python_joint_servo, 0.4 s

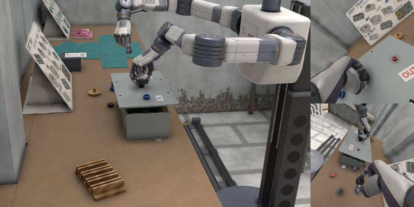R joints 97 59 -94 72 129 -81 -62, 570 -342 198, -12 3 -99, 26 96 0, 11, tips 15 28 125, 15 64 126, 7 45 63, -10 42 56, -22 42 51. L joints 96 20 -96 104 58 -82 87, 555 -11 167, 0 0 -100, -100 2 0, 23, tips 15 -29 124, 24 -67 125, 5 -66 125, -10 -43 56, -22 -41 51. Torso joints 654. Base. Camera 792 1525 752, -17 -90 -40, -98 18 3
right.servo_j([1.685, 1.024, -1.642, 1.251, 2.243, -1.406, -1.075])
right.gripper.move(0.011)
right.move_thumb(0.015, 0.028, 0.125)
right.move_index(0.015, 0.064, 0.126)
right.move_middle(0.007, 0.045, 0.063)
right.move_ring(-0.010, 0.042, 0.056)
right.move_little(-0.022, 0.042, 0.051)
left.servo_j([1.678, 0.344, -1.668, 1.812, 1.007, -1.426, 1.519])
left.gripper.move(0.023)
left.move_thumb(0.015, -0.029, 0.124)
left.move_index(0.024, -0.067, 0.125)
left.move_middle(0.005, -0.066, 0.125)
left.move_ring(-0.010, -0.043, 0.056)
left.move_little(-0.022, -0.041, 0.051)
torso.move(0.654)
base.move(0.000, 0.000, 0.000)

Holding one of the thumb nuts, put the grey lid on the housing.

right.servo_j([1.686, 1.026, -1.642, 1.254, 2.243, -1.406, -1.074])
right.gripper.move(0.000)
right.move_thumb(0.016, 0.044, 0.120)
right.move_index(0.018, 0.049, 0.122)
left.servo_j([1.672, 0.354, -1.668, 1.824, 0.996, -1.411, 1.511])
left.gripper.move(0.008)
left.move_thumb(0.019, -0.062, 0.110)
left.move_index(0.021, -0.049, 0.120)
left.move_middle(0.005, -0.049, 0.118)
left.move_little(-0.021, -0.041, 0.052)
